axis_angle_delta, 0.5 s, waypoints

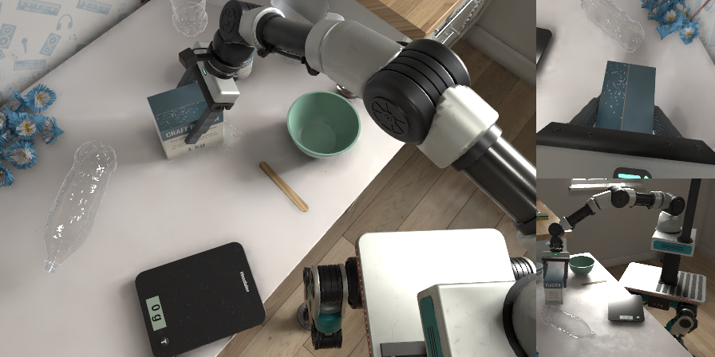R 484 558 73, -17 46 -87, 94 34 0, 85. Camera -28 472 942, 39 -9 -91, -6 -100 7

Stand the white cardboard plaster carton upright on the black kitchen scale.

position: 0.0 0.0 5.2; rotation: -0.74 -0.55 -0.38 0.1; gripper: 7.5
